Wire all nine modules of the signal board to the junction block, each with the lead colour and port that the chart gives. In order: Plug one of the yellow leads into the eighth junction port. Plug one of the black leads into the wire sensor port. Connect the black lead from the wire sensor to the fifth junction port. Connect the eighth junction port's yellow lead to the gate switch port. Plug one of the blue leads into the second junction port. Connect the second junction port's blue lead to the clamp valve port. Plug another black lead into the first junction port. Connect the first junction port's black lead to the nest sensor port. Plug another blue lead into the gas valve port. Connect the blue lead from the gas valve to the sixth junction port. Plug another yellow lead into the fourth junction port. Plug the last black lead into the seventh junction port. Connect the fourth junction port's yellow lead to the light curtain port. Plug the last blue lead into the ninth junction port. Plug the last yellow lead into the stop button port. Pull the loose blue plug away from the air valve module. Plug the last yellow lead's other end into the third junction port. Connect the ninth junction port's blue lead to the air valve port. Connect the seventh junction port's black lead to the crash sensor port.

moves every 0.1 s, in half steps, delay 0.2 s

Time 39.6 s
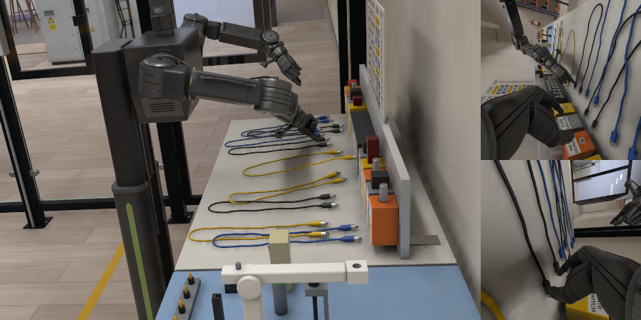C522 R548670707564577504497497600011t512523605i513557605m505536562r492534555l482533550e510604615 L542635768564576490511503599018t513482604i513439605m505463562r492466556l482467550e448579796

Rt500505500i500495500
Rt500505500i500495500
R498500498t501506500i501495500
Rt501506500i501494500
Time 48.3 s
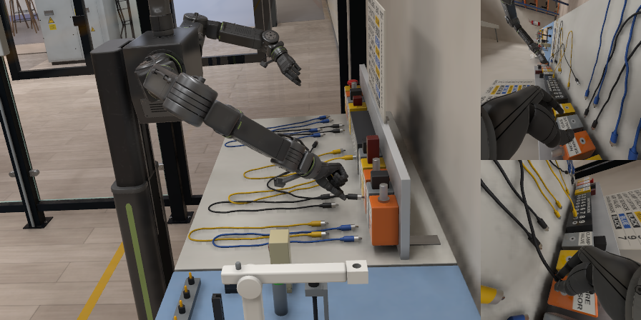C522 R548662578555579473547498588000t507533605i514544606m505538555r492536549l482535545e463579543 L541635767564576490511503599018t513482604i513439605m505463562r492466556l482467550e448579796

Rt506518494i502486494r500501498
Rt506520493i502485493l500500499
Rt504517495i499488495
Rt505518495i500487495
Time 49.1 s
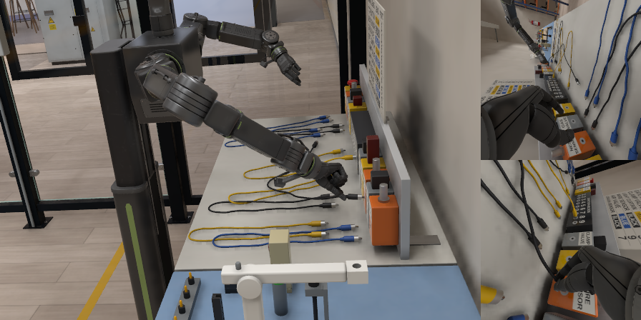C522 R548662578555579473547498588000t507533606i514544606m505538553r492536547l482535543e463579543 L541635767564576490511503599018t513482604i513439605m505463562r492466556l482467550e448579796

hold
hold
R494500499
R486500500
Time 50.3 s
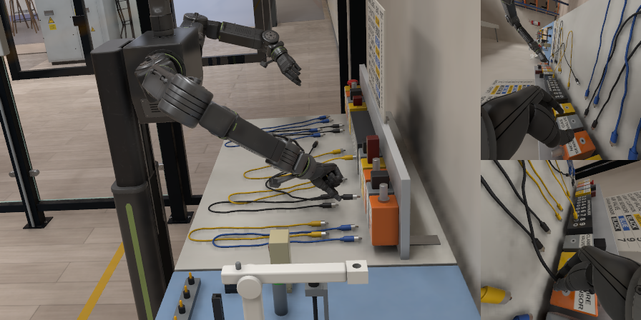C522 R545662578555579473547498588000t508533606i515543606m505538554r491536548l482535544e461579542 L541635767564576490511503599018t513482604i513439605m505463562r492466556l482467550e448579796

hold
hold
hold
hold
hold
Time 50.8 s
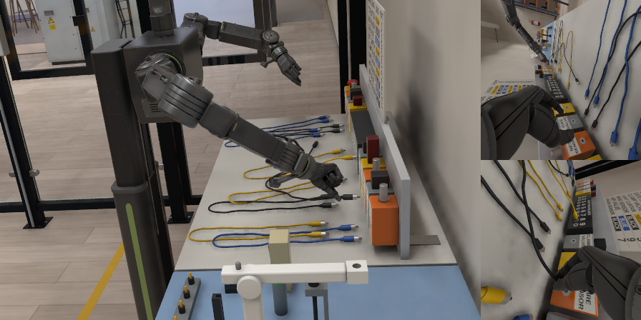C522 R545662578555579473547498588000t508533606i515543606m505538555r492535549l482535544e461579542 L542635767564576490511503599018t513482604i513439605m505463562r492466556l482467550e448579796

hold
R504498500
R510498497
R516498496
R518498496
R514498498
hold
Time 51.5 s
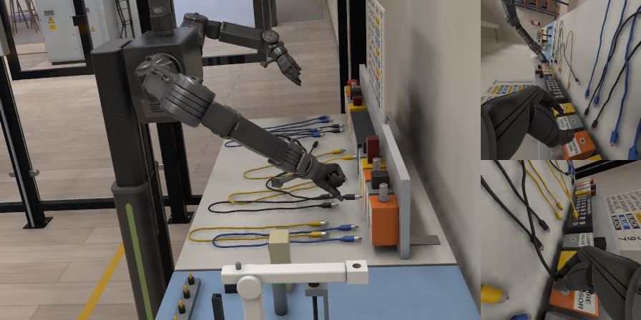C522 R547662577555579473547498588000t508533606i515543606m505538555r492535549l482535544e462579542 L541635767564576490511503599018t513482604i513439605m505463562r492466556l482467550e448579796

Rt505514496i500490496m500499501l500499501
Rt505515496i501489496
Rt505516495i501487495m500500499r500501499l500500499
Rt506518495i502485494
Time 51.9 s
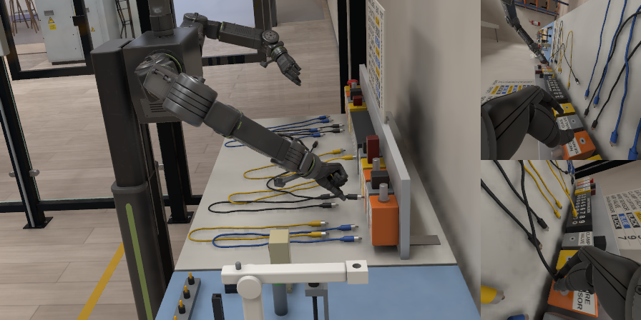C522 R548662578555579473547498588000t508533606i514544606m505537555r492535549l482534544e463579543 L541635767564576490511503599018t513482604i513439605m505463562r492466556l482467550e448579796

R502500498500502500500t506520493i502484493r500501498
R504498498500504500500t506521493i503483493m500500499l500501499
R506500497500506500500t505518494i500485494m500500499
R510498497500508500500t505519493i501484493
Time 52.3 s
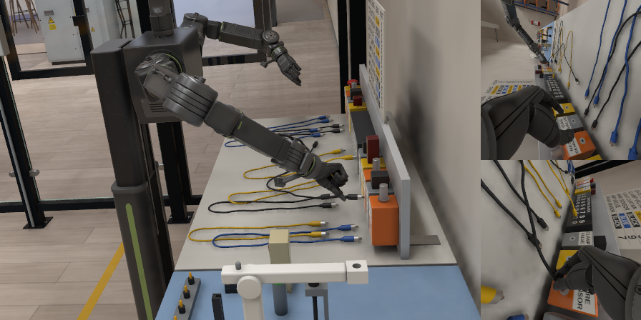C522 R548662577554579473547498588000t509534606i516543606m505537554r492536548l482535543e463579543 L541635767564576490511503599018t513482604i513439605m505463562r492466556l482467550e448579796

R516500496t506521493
R524500495i502484493
R528500495
R528498495
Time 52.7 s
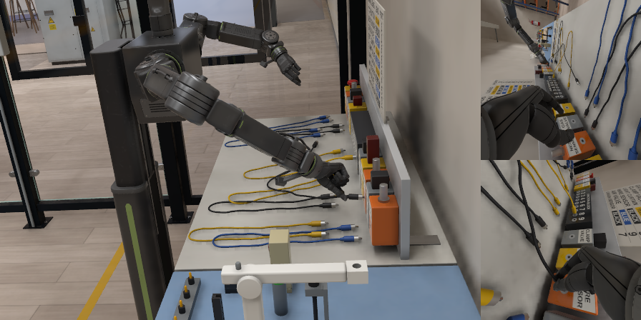C522 R549662577553580471550498586000t508533606i515542605m505537553r492536547l482535543e465579544 L541635767564576490511503599018t513482604i513439605m505463562r492466556l482467550e448579796

R521498494500492498500
R513500492500478498500
R503500492500464498500
R497500490498454498500
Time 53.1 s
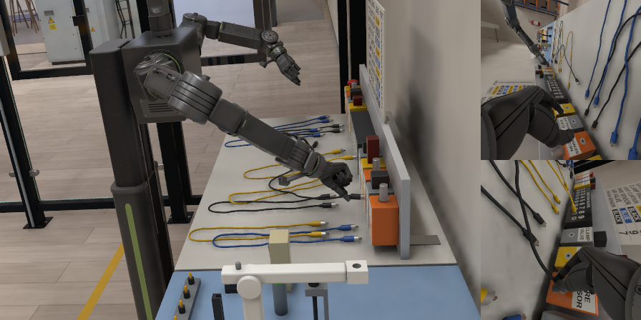C522 R551662577554580472549498587000t509530606i515540605m505537553r492536547l482535543e467579544 L541634767564576490511503599018t513482604i513439605m505463562r492466556l482467550e448579796

R493500491498450500500
R491498491500450500500
R491498493500458500500
hold
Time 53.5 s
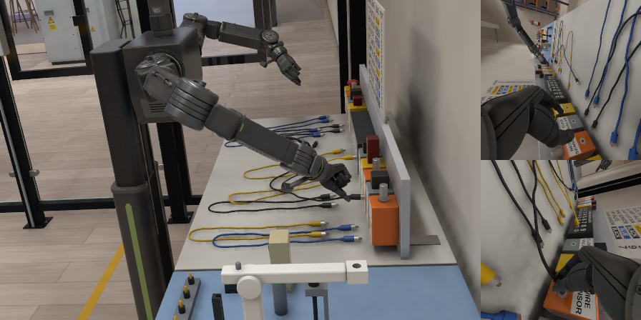C522 R551662577559579485526498596000t509530606i515540605m505537553r492536547l482535543e464582543 L541635767564576490511503599018t513482604i513439605m505463562r492466556l482467550e448579796

hold
hold
hold
hold
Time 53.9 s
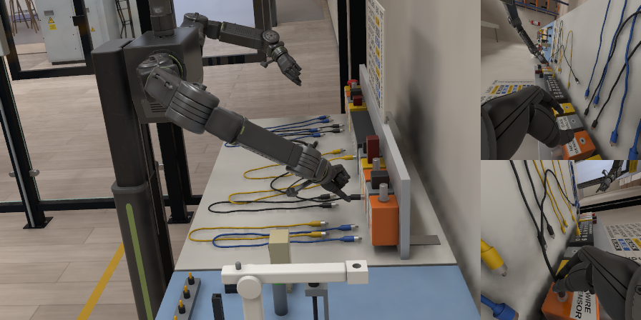C522 R550662576560579494512498599000t508530606i514541605m505537553r492536547l482535543e464583543 L542635767564577490511503599018t513482604i513439605m505463562r492466556l482467550e448579796

hold
hold
Le502516502
hold
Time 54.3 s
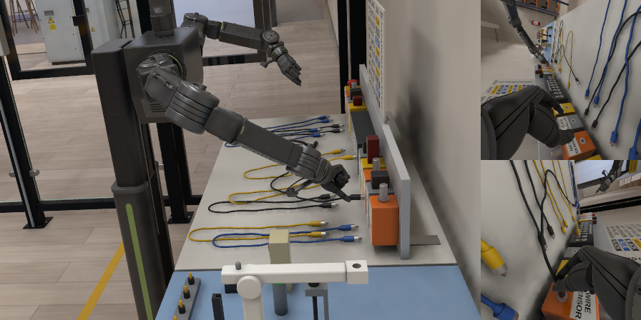C522 R550662576560579494512498599000t508530606i514541605m505537553r492536547l482535543e464583543 L542635767564577490511503599018t513482604i513439605m505463562r492466556l482467550e448579796

Le498532502
hold
hold
hold
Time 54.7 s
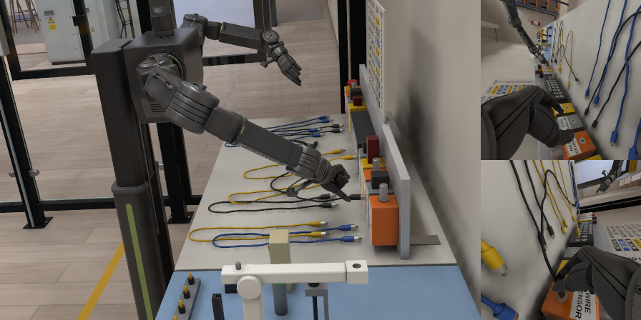C522 R550662576560579494512498599000t508530606i514541605m505537553r492536547l482535543e464583543 L542635767564576490511503599018t513482604i513439605m505463562r492466556l482467550e448580796

R492496501t506522493i503487494 L497506476500490500500
R488496501t505511497i501498498m500500503r500499501l500500501 L498514450500480502500
R484492502t505495499i499513501m500498506r500498505l501498505e483508494 L497524422500468502500
R478486502t504487498i498520501m500500506r500498508 L497528406502460500500
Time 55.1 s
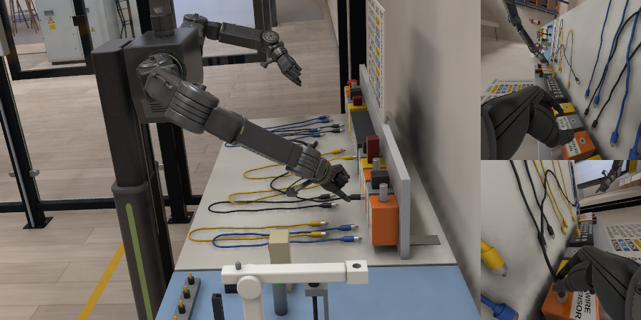C522 R550662576561579494512498599000t508530606i514541605m505537553r492536547l482535543e463583543 L542635766564577492509503600018t513482604i513439605m505463562r492466556l482467550e448579796

R466470502t503484498i499519500m500500505l500499503 L495528402502458498500
R460452501t500488499i499512500m500501503l500500501e448488484 L495524404500460498500
R450442500t500495500i500504500l500500501 L498522408498464498500
R439438499502498498500m500500502 L498520410496466498500
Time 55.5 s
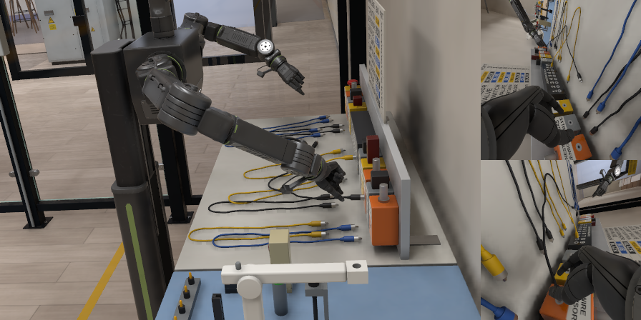C522 R546659577561579494512498599016t513520604i513560605m505537560r492534555l482533547e460583542 L542641753563577508487501599018t513482604i513439605m505463562r492466556l482467550e448579796

R431438498502498496500i500499500l500500501e440494489 L500520411496468496500e538564498
R419434497502500496500l500500501e380524487 L500520411498464496500e560558493
R405424495501500494500l500500501e360540494 L503522403500458496500e593548486
R400424491l500500501e356548504 L506526391502452496500e637536468
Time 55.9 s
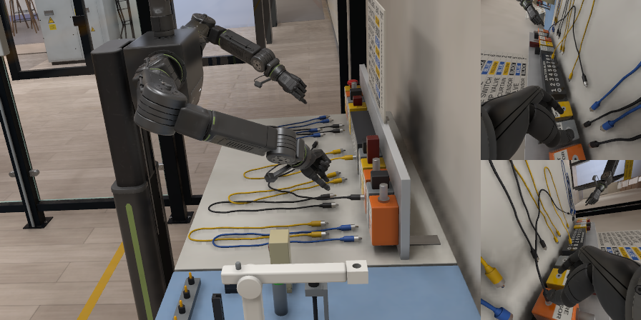C522 R537649576562578495511498599020t513517605i513562606m505537562r492534555l482533548e447581539 L541645740560578518469502595018t513482604i513439605m505463562r492466556l482467550e454580796

R412432488500500496500e377532512 L508524388499450494500e667518447
R435450491 L506526389499450494500
Rl500499501 L506528393500452496500
R482486498500500500500 L503532403500456498500
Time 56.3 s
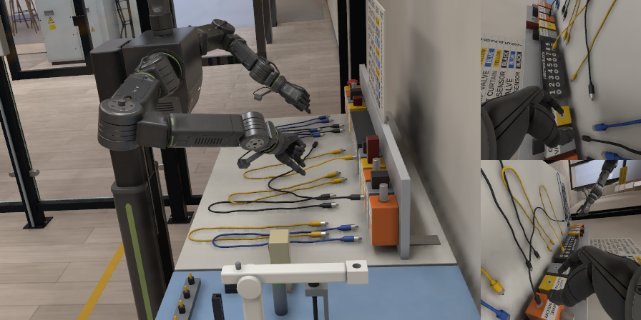C522 R522637576564576495511497599019t513517605i513562606m505537562r492534555l482533549e425587539 L542650722554578533446502584018t513482604i513439605m505463562r492466556l482467550e472587792

L501536421500464498500
L495540434498474500500e602512402
R496498502 L494540450500480500500e611446379
L501542472502486500500e591438395
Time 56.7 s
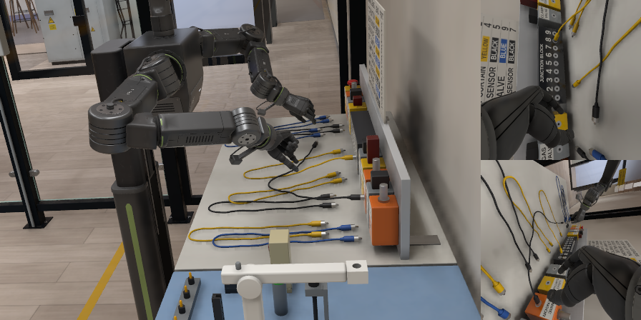C522 R519635575564576495512497599019t513517605i513562606m505537562r492534555l482532550e419589540 L543655708546577545428503569018t513482604i513439605m505463562r492466556l482467550e498592777

L507544489e558464425
L506536499502496500500
L500524500
hold
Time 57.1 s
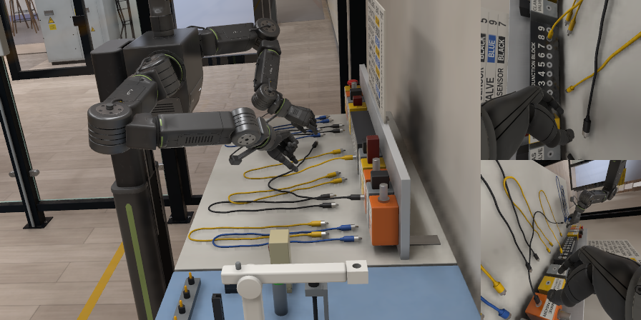C522 R519635575564576495512497599019t513517605i513562606m505537562r492534555l482532550e419589540 L543662702543577548423503564018t513482604i513439605m505463562r492466556l482467550e512587761

hold
L498502500
hold
hold
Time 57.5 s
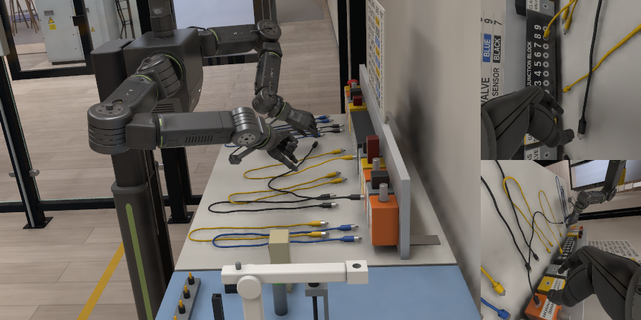C522 R519635575564576495511497599019t513517605i513562606m505537562r492534555l482532550e419589540 L543664702543577548423503564018t513482604i513439605m505463562r492466556l482467550e513588759

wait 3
R498498502 L498498504
R498498504 L499500506
hold
hold
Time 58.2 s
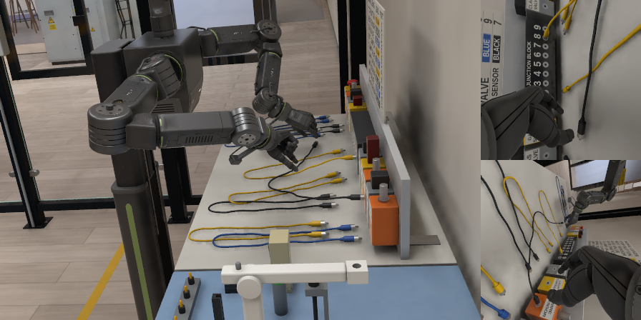C522 R519635575564576495511497599019t513517605i513562606m505537562r492534555l482532550e419589540 L543665702542577548423502564018t513482604i513439605m505463562r492466556l482467550e513588759

hold
hold
R498498502 L502512502t500496500i500504500e496516502
L504526502e492534505
L506538501t500496500e489550505
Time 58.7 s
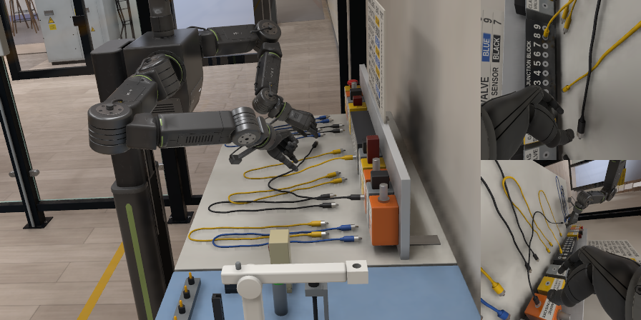C522 R519635575564576495511497599019t513517605i513562606m505537562r492534555l482532550e419589540 L543665703542577548423502564018t513482604i513439605m505463562r492466556l482467550e513588759

L506544501500500498500t500497500i500504500e487554508
L504542502t500497500e487552506
L500538502t500497500i500503500e488544503
L498526502t500497500i500504500
